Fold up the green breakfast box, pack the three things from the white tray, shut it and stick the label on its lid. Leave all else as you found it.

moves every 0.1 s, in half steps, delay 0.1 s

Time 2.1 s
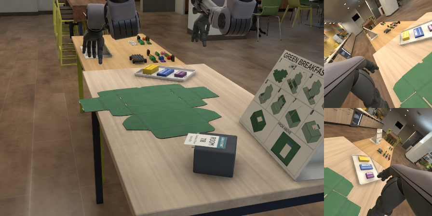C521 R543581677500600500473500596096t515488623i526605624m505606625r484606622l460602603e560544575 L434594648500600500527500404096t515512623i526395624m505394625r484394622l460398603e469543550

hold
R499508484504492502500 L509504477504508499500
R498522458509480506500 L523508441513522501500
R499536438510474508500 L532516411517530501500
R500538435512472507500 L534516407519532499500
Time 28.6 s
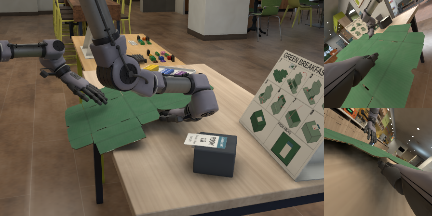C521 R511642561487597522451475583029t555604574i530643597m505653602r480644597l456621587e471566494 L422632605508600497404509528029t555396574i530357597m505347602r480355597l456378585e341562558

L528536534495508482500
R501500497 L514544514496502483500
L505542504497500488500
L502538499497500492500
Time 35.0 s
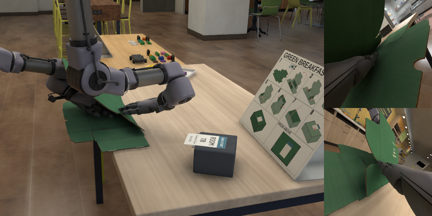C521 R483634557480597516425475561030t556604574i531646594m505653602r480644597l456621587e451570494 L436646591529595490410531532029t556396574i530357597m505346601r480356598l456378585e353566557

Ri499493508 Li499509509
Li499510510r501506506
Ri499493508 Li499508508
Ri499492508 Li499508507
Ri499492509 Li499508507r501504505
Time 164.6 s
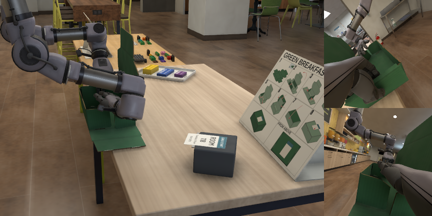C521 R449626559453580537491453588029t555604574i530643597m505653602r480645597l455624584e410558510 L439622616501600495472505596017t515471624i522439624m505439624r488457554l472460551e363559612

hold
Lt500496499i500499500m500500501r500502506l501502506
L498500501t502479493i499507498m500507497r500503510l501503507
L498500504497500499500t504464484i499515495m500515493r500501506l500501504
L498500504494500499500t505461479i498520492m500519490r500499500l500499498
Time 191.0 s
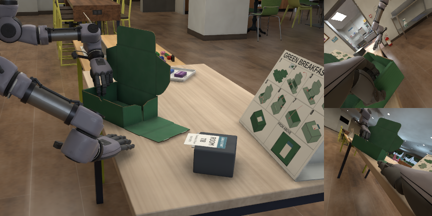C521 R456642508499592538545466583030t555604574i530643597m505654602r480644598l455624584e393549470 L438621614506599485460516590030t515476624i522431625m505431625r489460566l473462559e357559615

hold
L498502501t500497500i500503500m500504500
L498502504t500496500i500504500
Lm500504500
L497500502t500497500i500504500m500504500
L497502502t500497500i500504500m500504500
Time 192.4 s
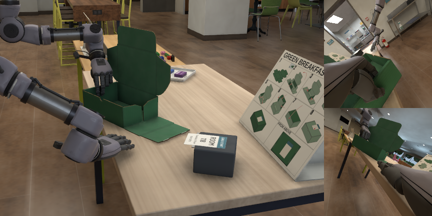C521 R456642508499592538545466583030t555604574i530643597m505654602r480644598l455624584e393549470 L438621615504599485468516593011t515470624i521441626m505446625r489460566l473462559e359559616

L503500501502514499500t503473490i499515495m500509494r500499498l500500498
L506500501503514501500t505460480i498522490m500515489r500500497
L504500499501512502500t505459478i498524489m500517489r500500497l500500498
L504500499500510500500i498524489r500500497l500500498
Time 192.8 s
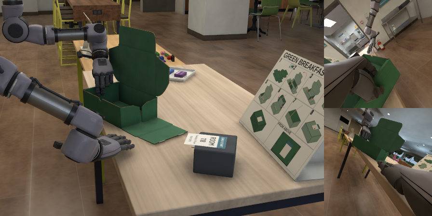C521 R456642508499592538545466583030t555604574i530643597m505654602r480644598l455624584e393549470 L439621615503599486477515596005t516465623i521442625m505449624r489460564l473462558e363559617

L501500502500508500500m500518489r500500497l500500498
Lm500518488r500500497l500500498
Lr500499497l500500498
hold
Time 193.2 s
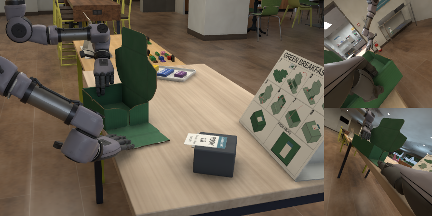C521 R456642508499592538545466583030t555604574i530643597m505654602r480644598l455624584e393549470 L439621615502599485482515597004t514465623i521444625m505449624r489460560l473462555e366559617

R505498504497500499500 Lt506463480i498521490m500516490r500499497l500499498
R539492522489498498500 L500498500499498498500t505470487i499517493m500512493l500499498
R573488540482496495500 Lt504476490i499514494m500509495r500499498l500499498
R585486549479496494500 L502500503499498498500t504479492i499512495m500508496
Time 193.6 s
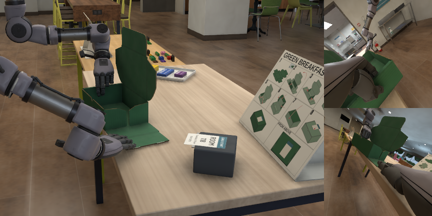C521 R459642509499594535544469584030t555604574i530643597m505654602r480644598l455624584e393550472 L439621615502599485482515597004t514465623i521444625m505448624r488459557l473461553e365559617

R574492542481498496500 L501500502497496499500t503482494i499511496r500498499l500499499
R543508524488498496500 Lt503484495i499510496
R514524507 L498498501499496498500t503485495m500507496
R499532498 L500498500499496498500t503486495i499509496
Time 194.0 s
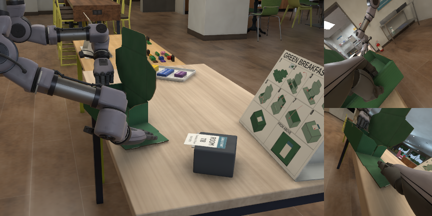C521 R475641518502597523541478589030t555604574i530643597m505654602r480644598l455624584e400554482 L439621615503599484480516597005t514466624i521443625m505448625r488457555l472460551e364559618

R496530498500502500500 Li499508497
R481520496498506501500m500498502r500499502 L499500503497498499500t502487496m500506497
R464514493497510502500r500498503 L499500503497496499500i499507498
R452512489495512503500i500498503m500496506r500496505
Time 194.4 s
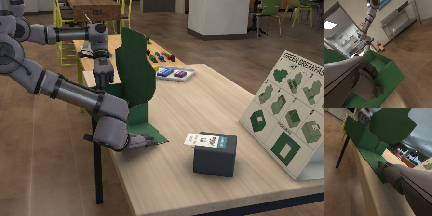C521 R474645517504597524542476588032t555604574i531645595m505658597r479648593l455624584e401554483 L439621615504598483478518596005t515466624i521444625m505448624r488457555l472460551e363559618

R447510485496512505500i500497504m500495506 L496498498497496499500
R447510485496510505500m500494507r501495507 Li500506498
R447510485495510503500i499496504m500493508r501494507 L497500499499496498500m500506497
R447510485493510504500m500493509r501492509 L498500501499496498500t503487496
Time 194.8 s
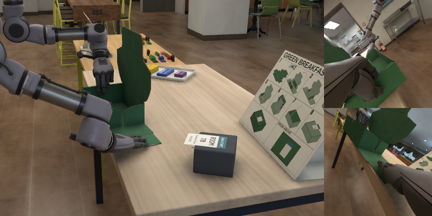C521 R466646516506597524550476583033t555604574i531645595m505658596r479649592l455624584e391553480 L439621616505598482475519595005t514467624i521445625m505447625r488457555l472460551e362559619

R445510486494510506500m500491511r501492509 L496500501497496499500
R445512486496510505500i499496504m500492510
R447512485495510503500m500490511r501492509 L497500502498498501500
R462512487i499496504r501492510 L496500501
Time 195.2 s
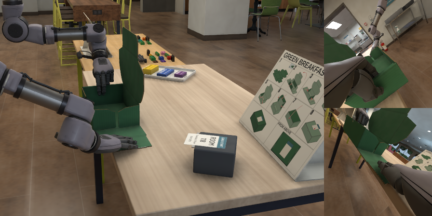C521 R457645514509597524557476578031t555604574i530644596m505657598r480648594l455624584e381551476 L439621616506598481473520594005t513466624i521445625m505446625r488457555l472460551e361559620

R480512492494500506500i500497503m500490511r501491510 L497500502500498500500t505488496i500504498m500509495
Rm500488512r501491510
Ri500498503m500488512r501492508
Rm500488512r501491509 L496500501499500498500
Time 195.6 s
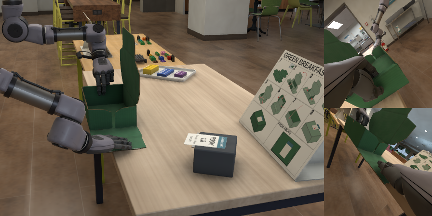C521 R453645513510597523559475577030t555604574i530643597m505656599r480646596l455624584e377550475 L439621616506598480472521594005t514466624i521445625m505446625r488457555l472460551e361559620

Ri500498504r501490510 L498504501493502497500
Rm500488512 L499508503486502497500
L499508503
Ri499495505m500488512 L498512501
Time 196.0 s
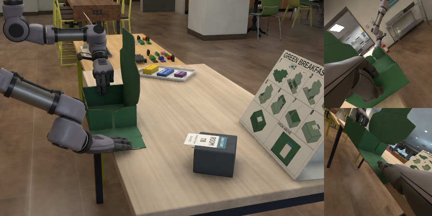C521 R454645513510597524559475577030t555604574i530643598m505655600r480645596l455624584e377549475 L440621616507597475474526593005t515466623i521445625m505446625r488457555l472460551e361559623

Ri499494505m500488513r501490510 L499516498
Ri499496504 L498518497t502490498
Ri500499501m500488513 L496518498t500489497i500506498m500507497
Rm500488512 L496522498
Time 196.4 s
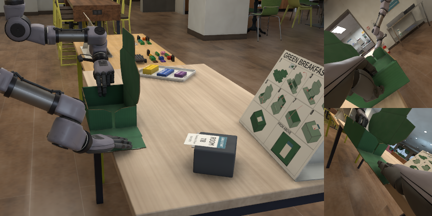C521 R454645513511596524559474577029t555604574i530641599m505654601r480645597l455624584e377549475 L440622616508596474474527593005t517465623i521444625m505445625r488456555l472460551e362559624

Ri500499500m500487512 L496524498
hold
Ri500499500m500488512 L493522497
Ri500500501m500487512
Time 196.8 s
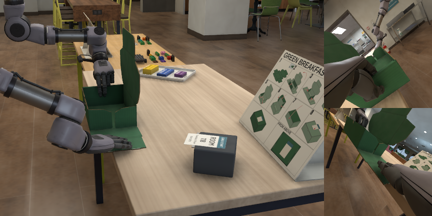C521 R454645513511596524559474577029t555604574i530642598m505654601r480645597l455624584e377549475 L440623616510596474475528593005t516465623i521445625m505445626r488456555l472460551e361559624

R487514492i500501500
R487504492i500500501m500487513r501491510 L493524497499500506500
R486490493 L492524496
R487482492i500500499 L492526496
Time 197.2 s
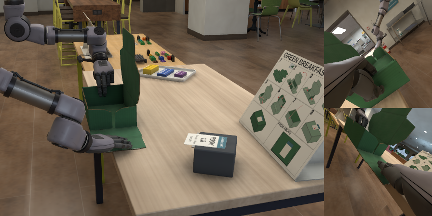C521 R454644513510597524559475577029t555604574i530643598m505653603r480644599l455624584e377549474 L440623616510596474475528593005t516465623i521445625m505445626r488456555l472460551e361559624

R483480492496502508500i500501499r501492507
R454490485502504506500m500495504r501495504
R420504477507508507500m500498501r500503497
R402508472510510508500m500500499r499506494
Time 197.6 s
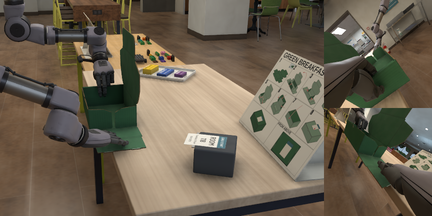C521 R449640512508597523561477576025t555604574i530644597m505643612r481634608l455624584e372546471 L440623616510596474475528593005t516465623i521445625m505445626r488456555l472460551e361559624

R400510473511510505500r499506494
R403514473511510505500m500499500r499506493
R415518477509508503500m500499501
R436532483508508502500m500503498
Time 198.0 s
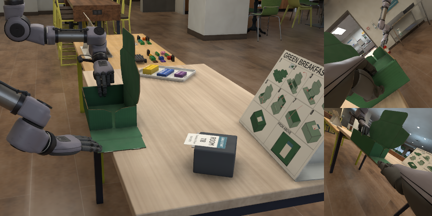C521 R428642507506595530567473569026t555604574i530643597m505645609r480642600l455624584e363539464 L440623616510596474475528593005t516465623i521445625m505445626r488456555l472460551e361559624

R464544490506508498500m500506495
R493548500m500507493
R513542506m500505495
R532526512500500500500m500503497
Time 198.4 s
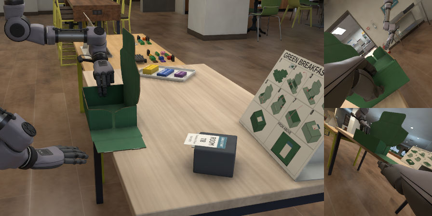C521 R420651505509594534570470564028t555604574i530643597m505650605r480644597l455624584e365542467 L440623616510596474475528593005t516465623i521445625m505445626r488456555l472460551e362559624

R542510516
R544504516
R544498516
R526482509
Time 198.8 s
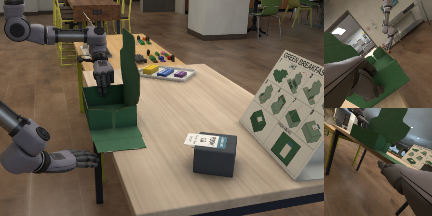C521 R429655509509593534570470564029t555604574i530643597m505653602r480644597l455624584e371547472 L440623616510596474475528593005t516465623i521445625m505445626r488456555l472460551e361559624

R508466502
R499458496500498500500
R502454496500494500500
R507448493500484500500
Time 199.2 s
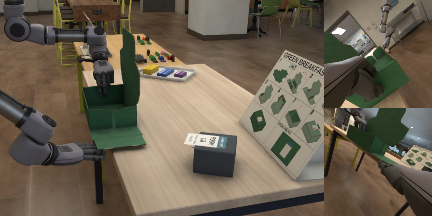C521 R432649511509594534570470565029t555604574i530643597m505653602r480644597l455624584e368544470 L440623616510596474475528593005t516465623i521445625m505445626r488456555l472460551e361559624

R510446493500476500500m500501499
R513446494500470500500 L491526494
R512454497500470500500i500499500m500501499
R508472497500480500500i500501498
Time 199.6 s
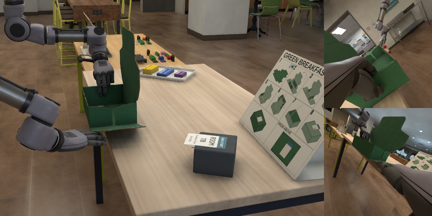C521 R434637510503594535558470576029t555604574i530642599m505653602r480644597l455624584e368539463 L440623617510596474475528593005t517465623i521445625m505445626r488457554l472460551e361559624

Ri500501498
Ri500501499m500501498
hold
hold
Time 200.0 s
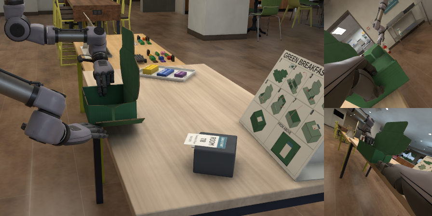C521 R435634510499594535551470581029t555604574i530643597m505653603r480644597l455624584e370538460 L440623617510596474475528593005t517465623i521445625m505445626r488457554l472460551e361559624

hold
R498498494m500501499
hold
R498498494
hold
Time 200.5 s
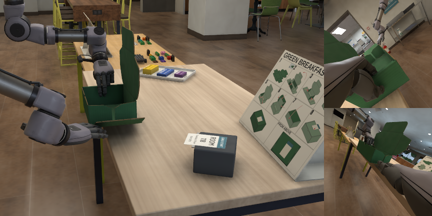C521 R435633510499594535551470580029t555604574i530643597m505653603r480644597l455624584e370538460 L440623617510596474475528593005t517465623i521445625m505445626r488457554l472460551e361559624

Rm500502498
hold
R496514493502506499500
R490538492505516497500
R481550493504522495500
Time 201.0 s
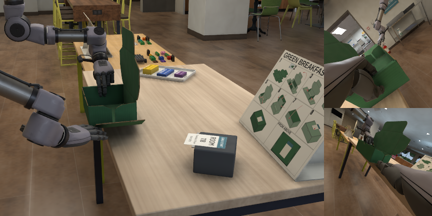C521 R435636509501593536554469578029t555604574i530643597m505654602r480644597l455624584e370539461 L440623617510596474475528593005t516465623i521445625m505445626r488457554l472460551e361559624

R471546493502524496500
R451534492500520500500
R425518492497516502500
R429496494494510506500
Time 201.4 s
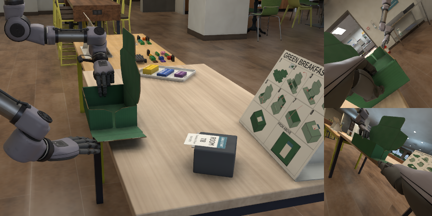C521 R427645508508593536566468568030t555604574i530643597m505654601r480644597l455624584e367541465 L440623616510596474475528593005t516465623i521445625m505445626r488456555l472460551e361559624

R466472499493502512500m500499501
R496458501494496516500
R503456501494496516500
R510456508493494519500
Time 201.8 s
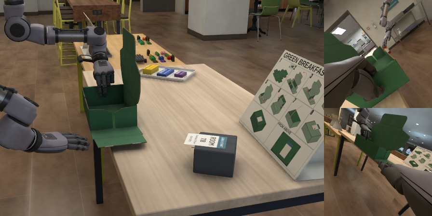C521 R420638508500595532569477569029t555604574i530643597m505653602r480644597l455624584e358535463 L440623616510596474475528593005t516465623i521445625m505445626r488456555l472460551e361559624

R521458520492492524500
R531460528489490531500
R534466530488490532500
R538470532488490532500
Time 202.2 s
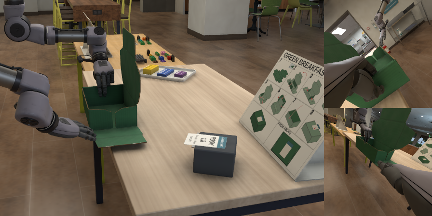C521 R425629513479595525567495574029t555604574i530643597m505653602r480644597l455624584e357536465 L440623616510596474475528593005t516465623i521445625m505445626r488456555l472460551e361559624

R539474534489488531500
R542476537488486529500
R543478539488484529500
R540480545490486528500
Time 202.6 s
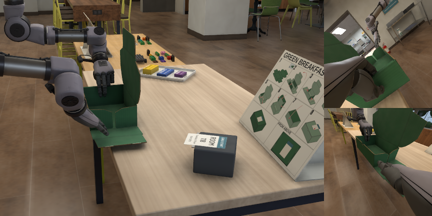C521 R433623521456589514558517580029t555604574i530643597m505653602r480644597l455624584e366546475 L440623616510596474475528593005t516465623i521445625m505445626r488456555l472460551e361559624

R531482547491488523500
R517488551494492516500
R499496553497496507500
R480500552
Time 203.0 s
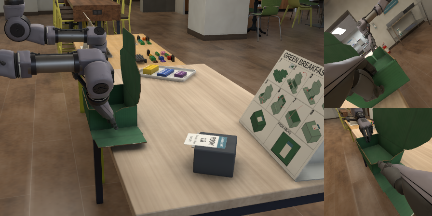C521 R439620532443582505549529582029t555604574i530643597m505653602r480644597l455624584e379556493 L440623616510596474475528593005t516465623i521445625m505445626r488456555l472460551e361559624

R464502550
R458502538
R457502522i500501499
R468502509
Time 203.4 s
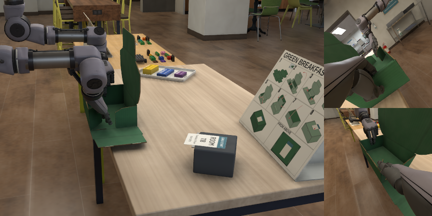C521 R432620542442582505548529582029t555604574i530643597m505653602r480644597l455624584e373557506 L440623616510596474475528593005t516465623i521445625m505445626r488456555l472460551e361559624

R482502502
hold
hold
hold
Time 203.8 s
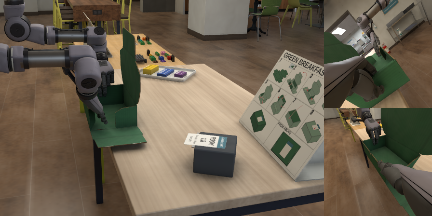C521 R429620543443582505549529582030t555604574i530644596m505653602r480644597l455624584e369556509 L440623616510596474475528593005t516465623i521445625m505445626r488456555l472460551e361559624

Ri500499501
hold
hold
Ri500499501
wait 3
R510500493
R531500482
R534498479i500499501
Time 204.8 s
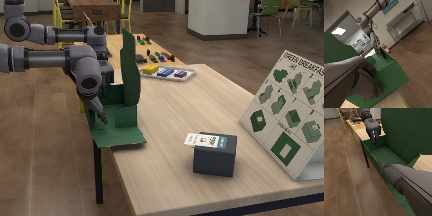C521 R430620542442582505548529583029t555604574i530643597m505653602r480644597l455624584e370556508 L440623616510596474475528593005t516465623i521445625m505445626r488456555l472460551e361559624

R518498488
Ri500499501
hold
Ri500499501
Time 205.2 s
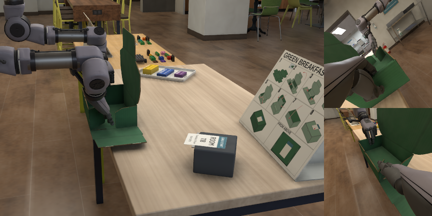C521 R435620540443582505548529583029t555604574i530642598m505653602r480644597l455624584e375557505 L440623616510596474475528593005t516465623i521445625m505445626r488456555l472460551e361559624

hold
hold
R496502498i500500501
hold
Ri500501500
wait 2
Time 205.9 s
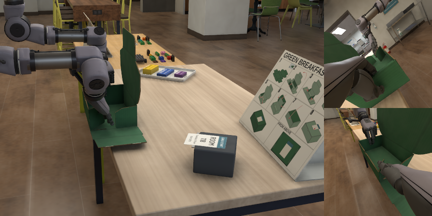C521 R434620540443582505548529583029t555604574i530643598m505653602r480644597l455624584e374557505 L440623616510596474475528593005t516465623i521445625m505445626r488456555l472460551e361559624

R513500477
R525500452i500501499
R521500438i500502497
R513502441500498500500
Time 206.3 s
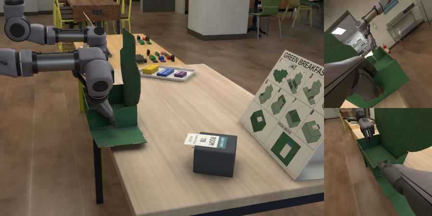C521 R438620533443582505548529583029t555604574i530643598m505653602r480644597l455624584e378557499 L440623616510596474475528593005t516465623i521444625m505445626r488456555l472460551e361559624

R534512465506488498500
R565520490511476495500i500501498
R580522504514472493500
R578524506513470491500
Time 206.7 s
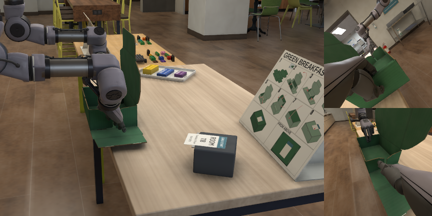C521 R448623528444583503539523589028t555604574i530641600m505653602r480644597l455624584e389557491 L440623616510596474475528593005t516465623i521444625m505445626r488456555l472460551e361559624

R572524507512472492500
R559520516513474494500
R524510529508480494500
R487502542507488496500
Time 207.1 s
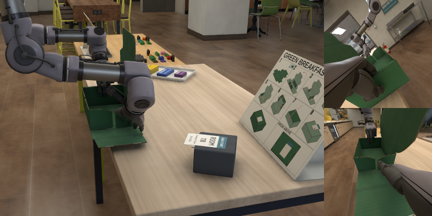C521 R463628531448585500520512597028t555604574i530641600m505653602r480644597l455624584e410557499 L440623616510596474475528593005t516465623i521444625m505445626r488456555l472460551e361559624

R460490541503498498500
R453480534500506500500
R458486538500518500500
R467496548500528500500
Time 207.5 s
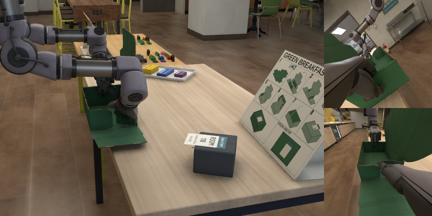C521 R456625540449586502521510597028t555604574i530641600m505653602r480644597l455624584e404559504 L440623616510596474475528593005t516465623i521444625m505445626r488456555l472460551e361559624

R475498548501526502500
R478496543501522502500m500501499
R481496539500520500500
R484496537500516500500
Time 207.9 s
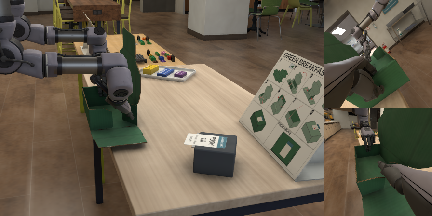C521 R451624551450586512539510592028t555604574i530641600m505653602r480644597l455624584e392559509 L440623616510596474475528593005t516465623i521444625m505445626r488456555l472460551e361559624

R484494537500514500500r500499501
R484494534500512500500r500501500
R489496519500506500500
R496498505500502500500
